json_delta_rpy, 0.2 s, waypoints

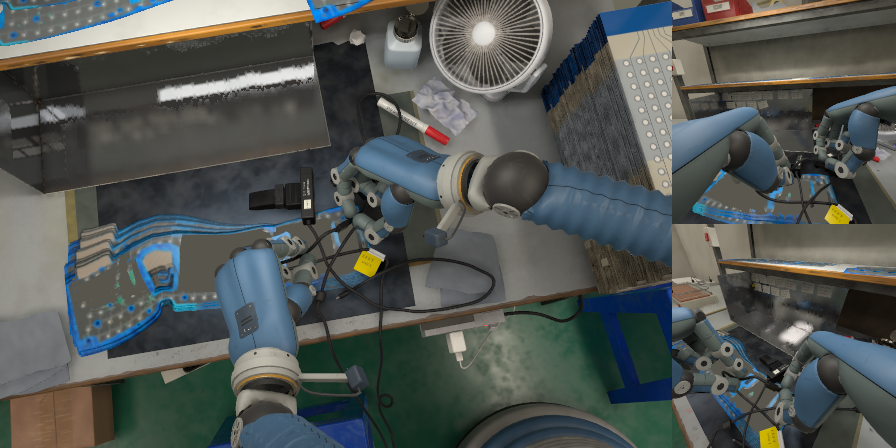R 727 420 96, -26 40 -88, 91 40 -8, 0, tips 30 62 176, 34 87 178, 11 72 101, -19 69 90. L 674 520 126, 41 -37 -83, -88 -39 -25, 0, tips 27 -60 199, 30 -87 201, 11 -72 101, -19 -69 90. Camera 495 495 1066, 23 -4 -97, -18 -98 0

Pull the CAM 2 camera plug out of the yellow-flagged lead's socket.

{"right": {"position": {"x": 4.3, "y": -2.1, "z": 1.6}, "rotation": {"roll": -2.0, "pitch": -0.7, "yaw": -0.4}, "thumb": {"thumb_x": 1.1, "thumb_y": 9.4, "thumb_z": -4.1}, "index": {"index_x": 1.9, "index_y": -8.8, "index_z": -5.0}, "middle": {"middle_x": 0.0, "middle_y": 0.0, "middle_z": -0.1}, "ring": {"ring_x": 0.0, "ring_y": 0.0, "ring_z": -0.1}}, "left": {"position": {"x": 8.1, "y": 3.1, "z": -6.6}, "rotation": {"roll": 0.4, "pitch": -1.2, "yaw": 2.4}, "thumb": {"thumb_x": 1.0, "thumb_y": -21.9, "thumb_z": -6.8}, "index": {"index_x": 4.1, "index_y": 21.2, "index_z": -7.2}, "middle": {"middle_x": 0.0, "middle_y": 0.5, "middle_z": 0.2}, "ring": {"ring_x": 0.1, "ring_y": 0.4, "ring_z": -0.6}}}
